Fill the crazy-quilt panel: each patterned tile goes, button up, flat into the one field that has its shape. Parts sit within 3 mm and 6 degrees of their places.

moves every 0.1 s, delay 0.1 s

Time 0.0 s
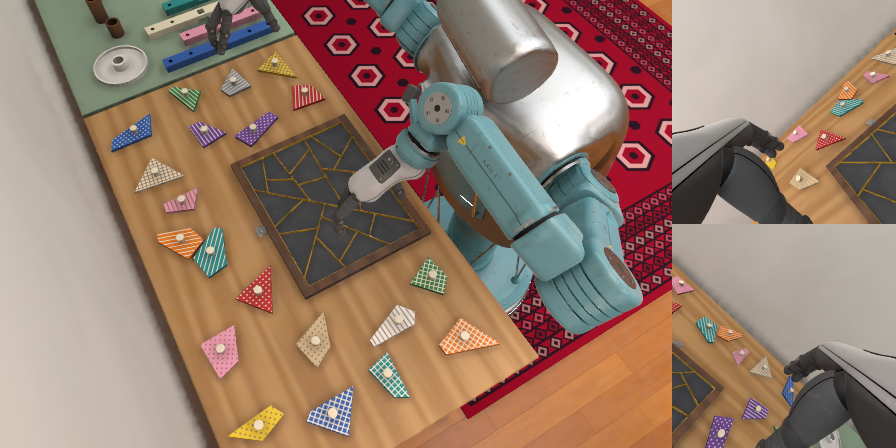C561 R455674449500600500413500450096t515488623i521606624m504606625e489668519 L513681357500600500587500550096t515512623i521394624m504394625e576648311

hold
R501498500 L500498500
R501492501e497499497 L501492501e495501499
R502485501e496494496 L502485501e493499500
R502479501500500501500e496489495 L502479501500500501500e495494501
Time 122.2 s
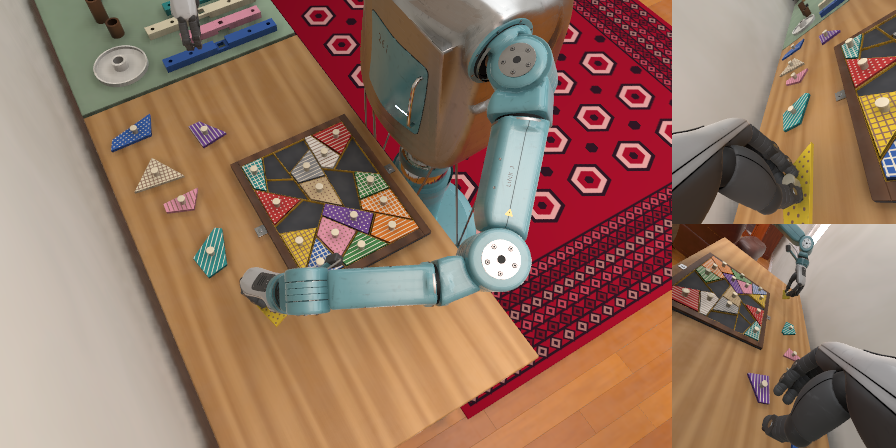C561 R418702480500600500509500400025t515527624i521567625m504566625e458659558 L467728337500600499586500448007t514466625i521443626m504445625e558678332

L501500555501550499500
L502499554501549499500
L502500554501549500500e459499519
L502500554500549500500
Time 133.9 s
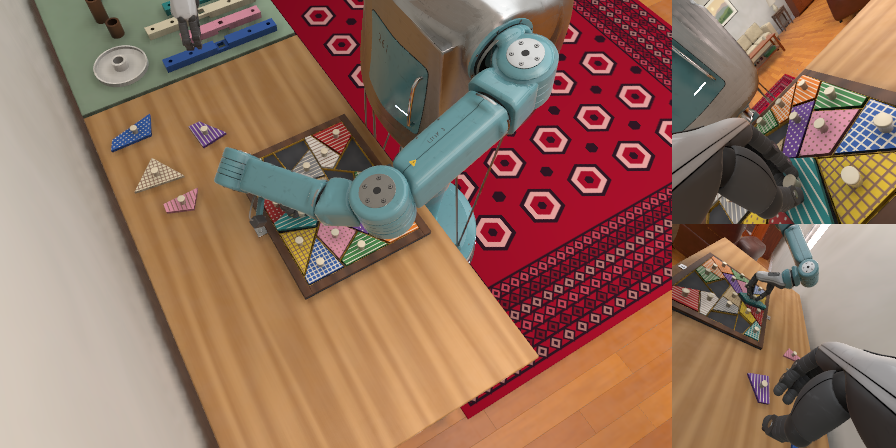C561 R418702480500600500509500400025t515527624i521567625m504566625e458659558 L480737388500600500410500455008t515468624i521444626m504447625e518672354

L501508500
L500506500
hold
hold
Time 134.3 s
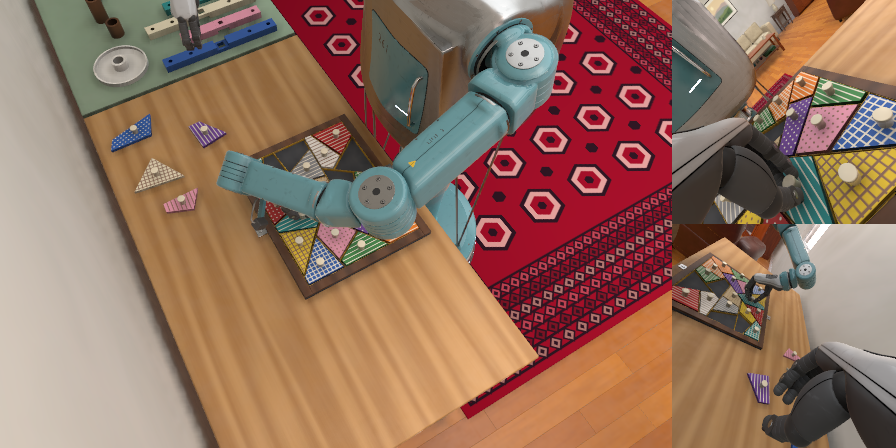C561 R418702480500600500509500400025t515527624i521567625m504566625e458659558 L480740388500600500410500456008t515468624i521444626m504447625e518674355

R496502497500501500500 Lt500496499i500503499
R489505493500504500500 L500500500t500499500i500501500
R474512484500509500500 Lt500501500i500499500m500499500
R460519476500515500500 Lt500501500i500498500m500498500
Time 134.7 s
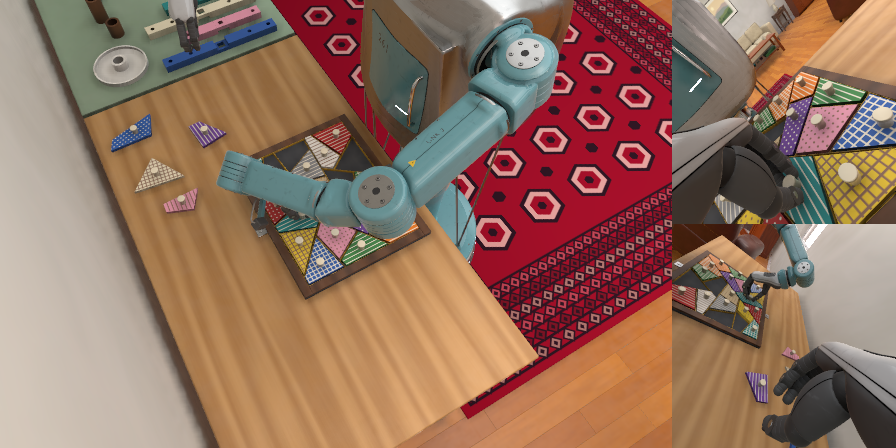C561 R415704478500600500505500400025t515527624i521567625m504566625e455662555 L480740389500600500410500455009t514469625i521444626m504447625e517674355

R450525469500519500500 Lt500502500i500498500m500497500
R445527466500520500500 L500499500t500502500i500497500m500497500
R442528464500521501500 L500497500t501505500i500492500m500493500
R442527464501521501500 L501492498501499500500t501505499i500489499m500490500
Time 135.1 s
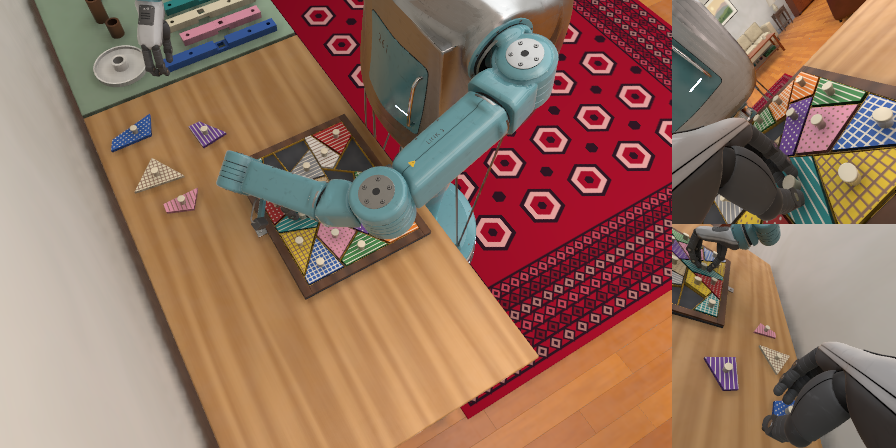C561 R397712467501600500483500402025t515527624i521567625m504566625e448668542 L480740388500600500410500455013t514471625i521442626m504444625e518673355

R446526467501520501500e482507443 L504483491501495500500t501503500i500492500
R452523470500518501500 L509473480500490500500t500499500i500496500
R467515480500513502500 L516466463500482500500m500498501e531480464
R482509489500507502500 L521463449500475499500e544478458
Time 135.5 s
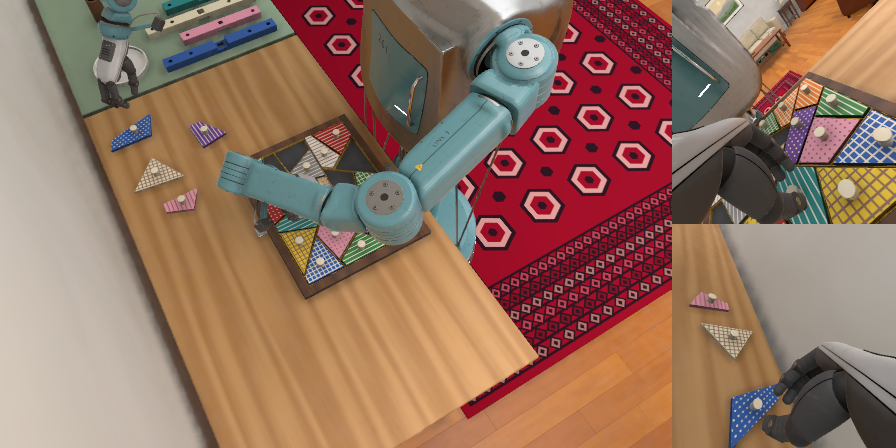C561 R375723453502600500456501410025t515527624i521567625m504566625e440672518 L482733385500600500414500449027t515475624i521433626m504434625e521670349

R492503496 L525463441500470499500e553480459
R497501498500501501500 L526466439500469500500e556482465
L527470438500469500500e555483473
L527473438500469499500e552484480
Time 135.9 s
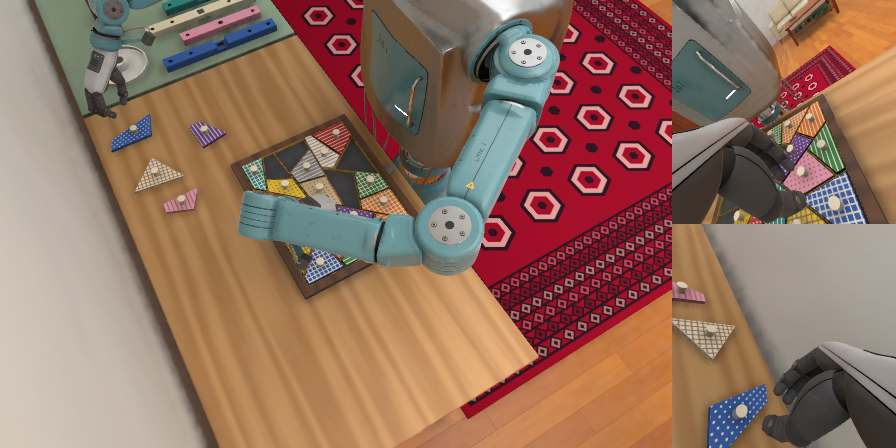C561 R371725449500600500451500413025t515527624i521567625m504566625e439673511 L492718362499600500441499420025t515473625i521433626m504433626e542662333

L526476438500469499500
L525478439500470500500
L524480442500472500500
L522483449500475500500
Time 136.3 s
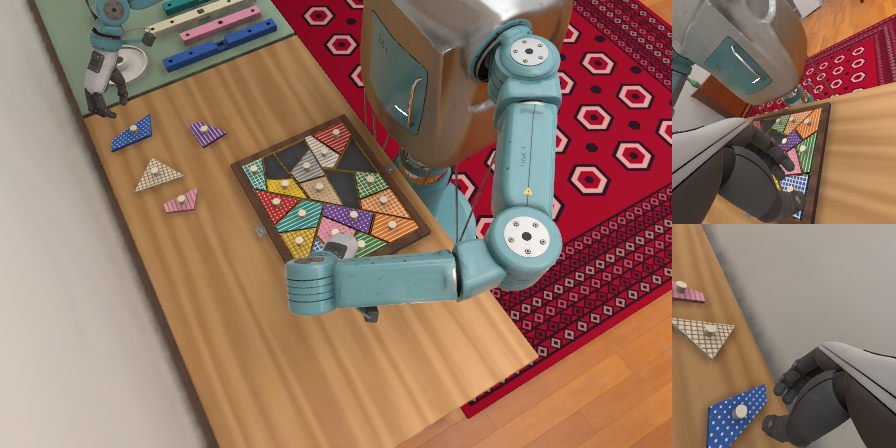C561 R371725449500600500450500413025t515527624i521567625m504566625e439673511 L503708336500600500481500402025t515473625i521433626m504434626e563657327

L515489465500482499500
L508494481499490499500
L503498493
hold
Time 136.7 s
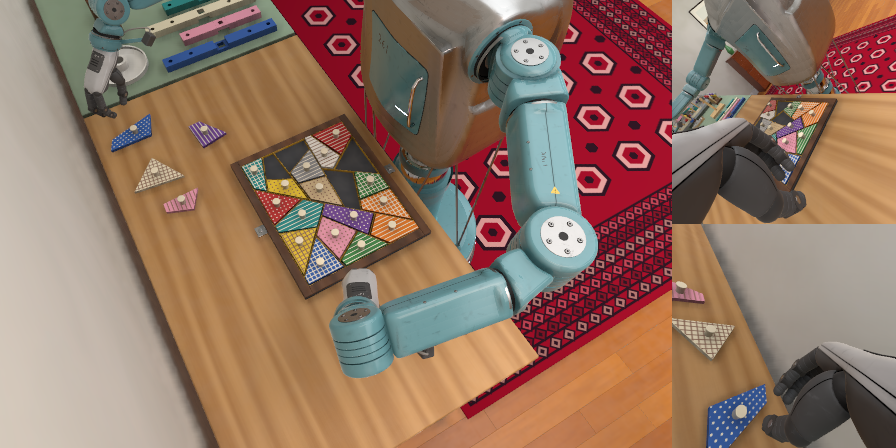C561 R371725449500600500450500413025t515527624i521567625m504566625e439673511 L510702321500600500509500400025t515473625i521433626m504434626e571655326

hold
hold
R506515497
R511530495
R511536495
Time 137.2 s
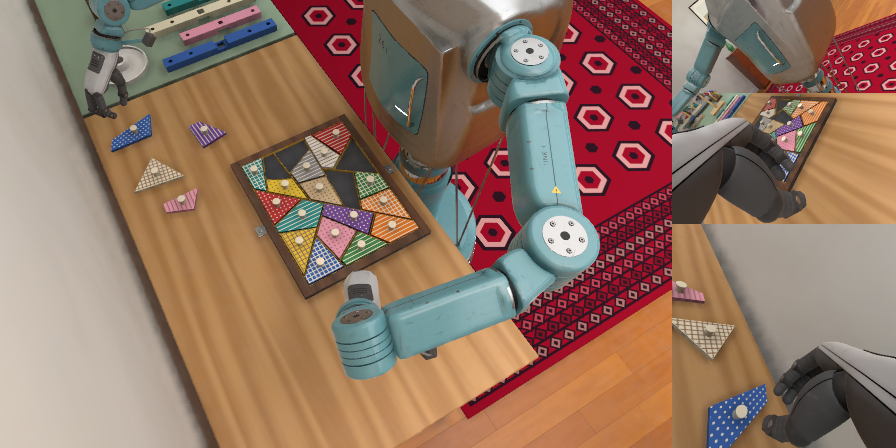C561 R371727449500600500450500413025t515527624i521567625m504566625e440674512 L510702320500600500509500400025t515473625i521433626m504434626e571655326

R507532496t500502500i500497500m500498500
R504523498t500505500i500495500m500496500
R501514499i500495500m500496500
R500506500t500504500i500495500m500496500
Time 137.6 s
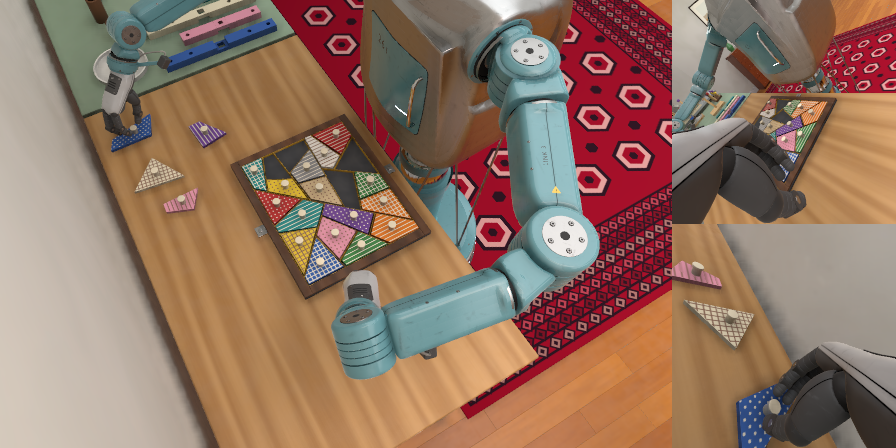C561 R375741448500600500450500413019t515530624i521563625m504564625e442680510 L510702320500600500509500400025t515473625i521433626m504434626e571655326

Rt500504500i500495500m500496500
R500500500t500504500i500495500m500496500
Rt500504500i500494500m500496500
Rt500499500i500500499m500496500
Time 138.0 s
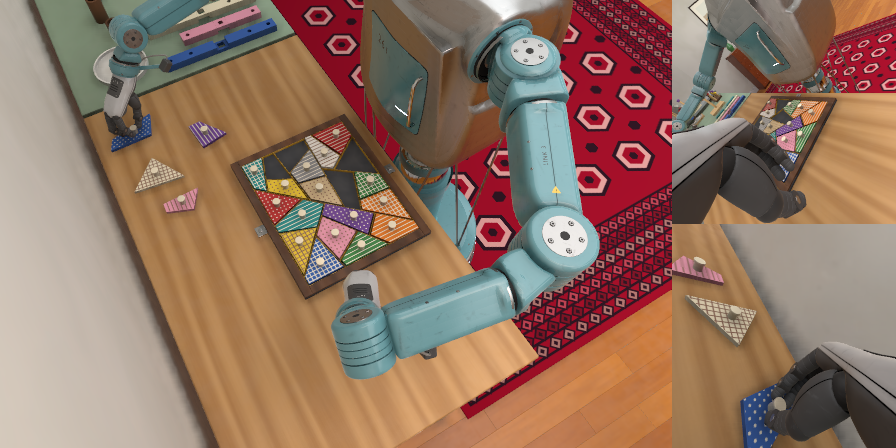C561 R375742447500600500450500413010t515534624i521558626m504559625e442681510 L510702320500600500509500400025t515473625i521433626m504434626e571655326

Rt500501500i500499499m499500500
Rt501505499i500497499
R500496500t501506498i500496499m500501499
R500490500m501499499
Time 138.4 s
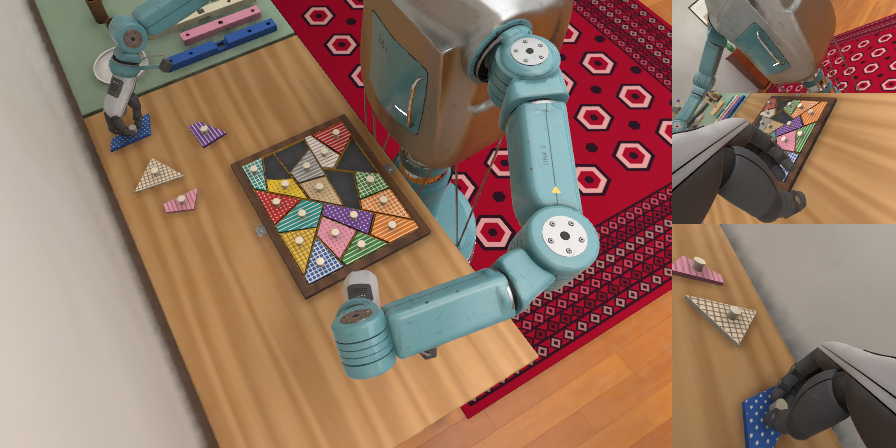C561 R375742447500600500450500413008t515535625i521557625m503559625e442680510 L510702320500600500509500400025t515473625i521433626m504434626e571655326

R502482499500499500500t500503499m501498499
R507474498500498500500
R520473494500495500500e499488520
R537478489500490500500
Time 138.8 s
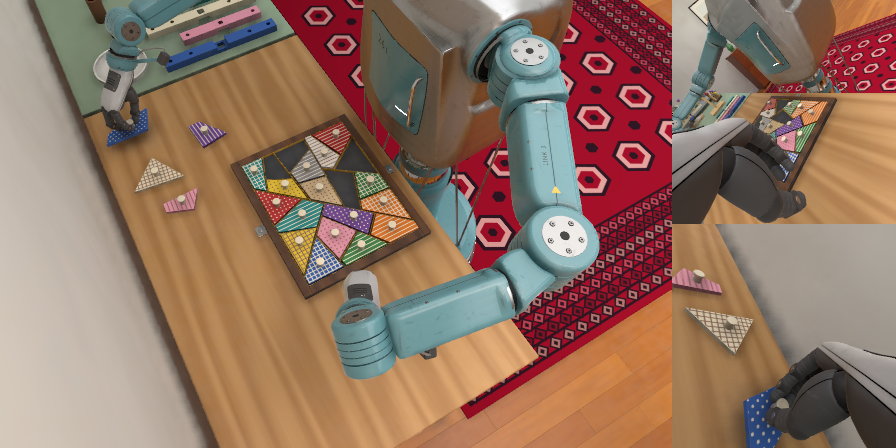C561 R377733447500600500452500412007t515535624i521556625m504559625e441677516 L510702320500600500509500400025t515473625i521433626m504434626e571655326

R552486484500486499500 L500500500
R561494481500483499500
R565499480500482499500
R567500479500482499500
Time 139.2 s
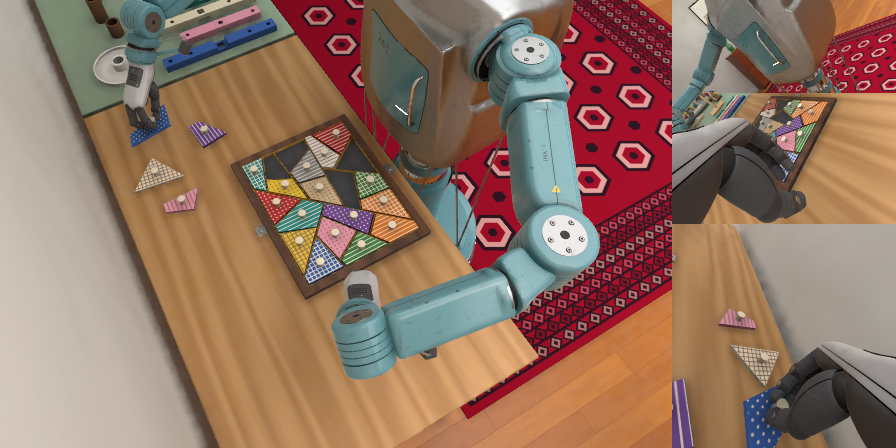C561 R395728441500600500468500405007t515535624i521556625m504559625e443676523 L510702320500600500509500400025t515473625i521433626m504434626e571655326

R567500479500482499500
R566500479500482500500e501503500
R566501479500482500500
R566500479500482499500
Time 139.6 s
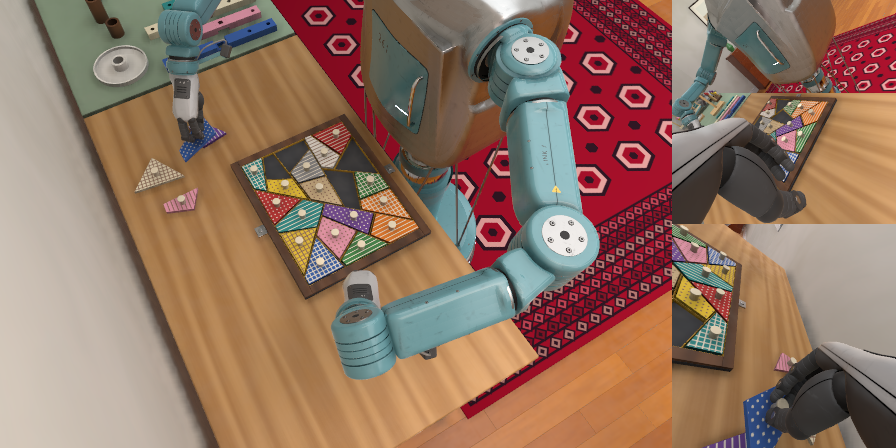C561 R423728433499600501493500400007t515535624i521556625m504559625e444678525 L510702320500600500509500400025t515473625i521433626m504434626e571655326

R566501480500482499500
R566500480500482499500
R566500479500482499500
R565500479500482499500
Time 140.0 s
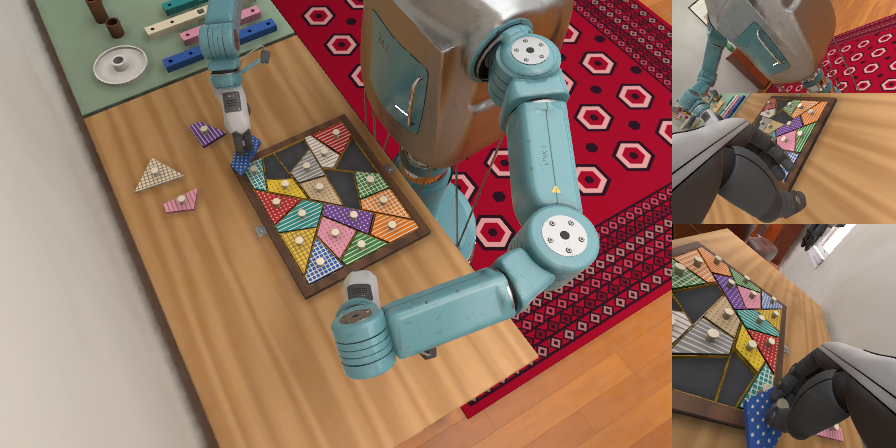C561 R451728425499600501519501402007t515535624i521556625m504559625e444682520 L510702320500600500509500400025t515473625i521433626m504434626e571655326

R565500480500482499500
R565500480499482500500e502509462
R565501480500483500500
R562502480500483499500
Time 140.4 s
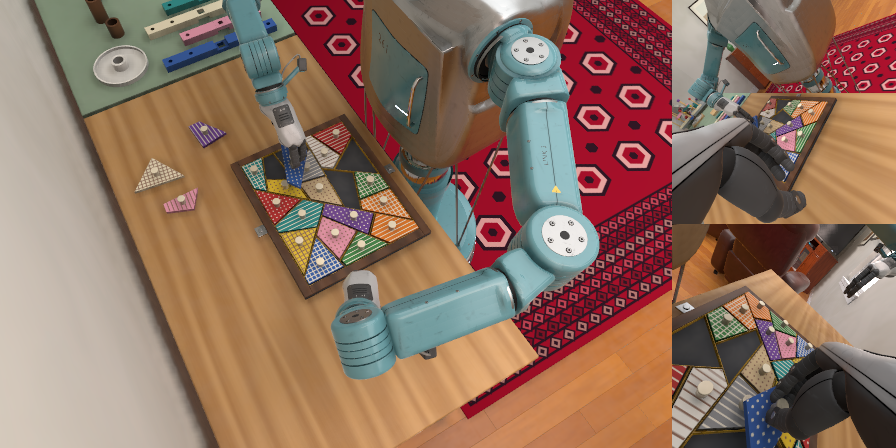C561 R482729416499600500546500411007t515535624i521556625m504559625e445687501 L510702320500600500509500400025t515473625i521433626m504434626e571655326

R552507484500486499500
R536515489500490500500
R520518494499494500500
R508517497
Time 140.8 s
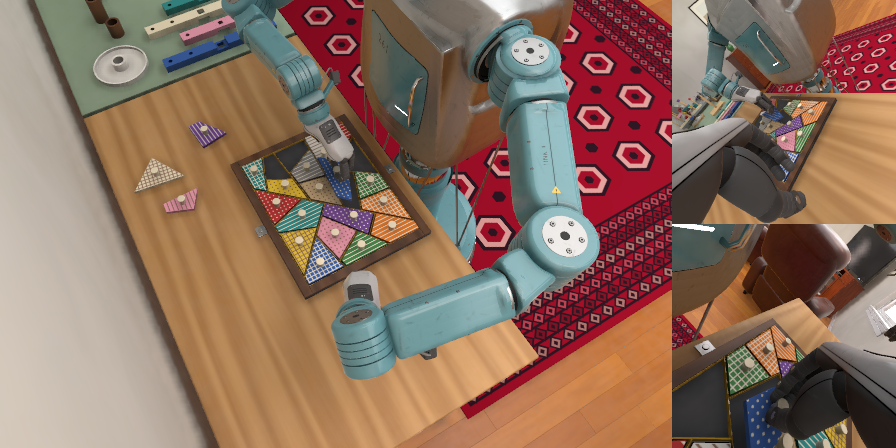C561 R501733410499600501562501421007t515535624i521556625m504559625e450692490 L510702320500600500509500400025t515473625i521433626m504434626e571655326

R502512500
R500506500
hold
hold
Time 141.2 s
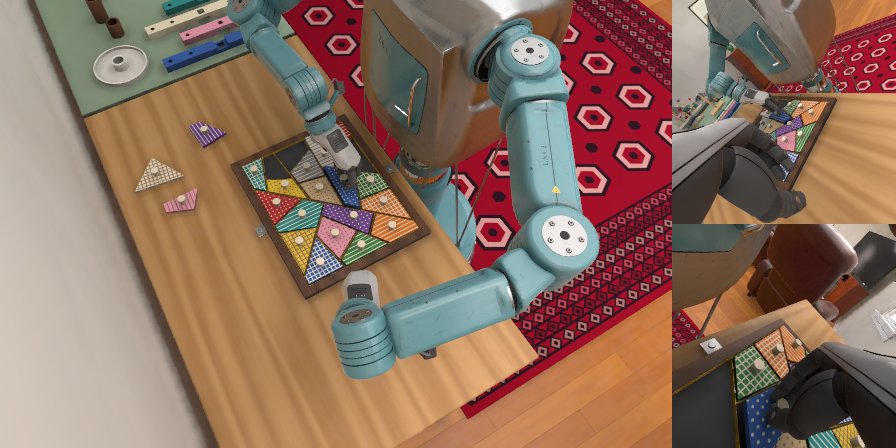C561 R502737410500600500563500422007t515535624i521556625m504559625e451694490 L510702320500600500509500400025t515473625i521433626m504434626e571655326

hold
R500501502500499500500
R500503502501497500500
R500507502
R500510501500499500500
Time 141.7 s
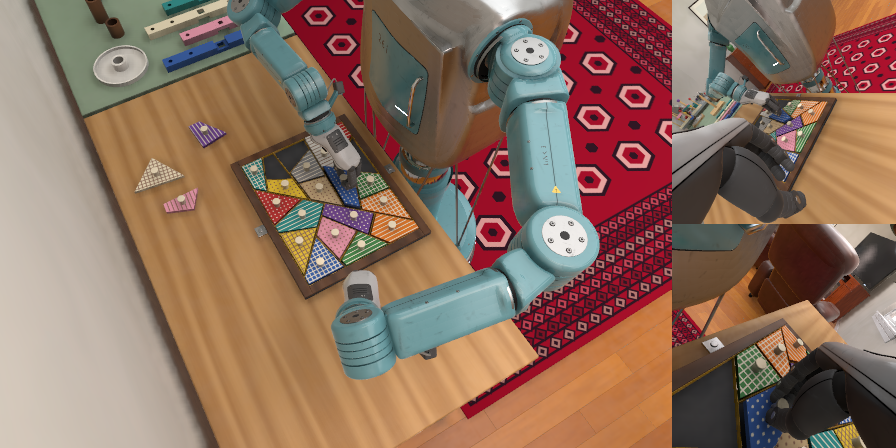C561 R502738410500600500564500423007t515535624i521556625m504559625e451694490 L510702320500600500509500400025t515473625i521433626m504434626e571655326

hold
R500503500
hold
hold
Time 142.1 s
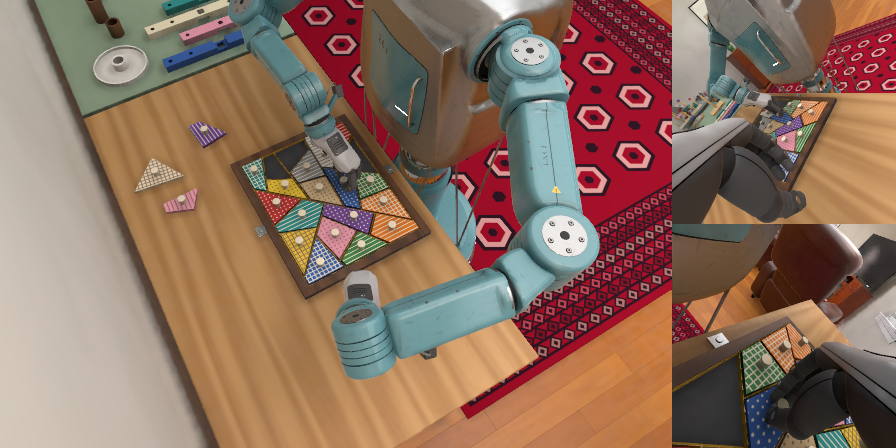C561 R502740411500600500565500424007t515535624i521556625m504559625e452695491 L510702320500600500509500400025t515473625i521433626m504434626e571655326

R500500500t500502500
Rt500501500i500499500m500499500
R500499500t500499500i500501500m500501500
Rt500498500i500502500m500502500
Rt500498500i500502500m500502500
R500499500t500497500i500503500m500503500
R500497500t500494500i500507500m500506500
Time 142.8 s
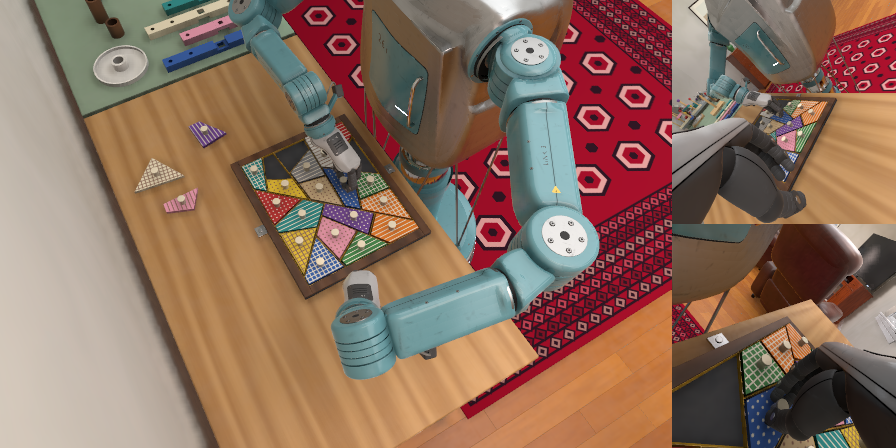C561 R502740411500600500565500424011t515533624i522558625m504561625e451695491 L510702320500600500509500400025t515473625i521433626m504434626e571655326

R498493500i500508500m500505500
R490486503500498500500
R479480508500495500500
R462478515500492500500t500499500i500502500
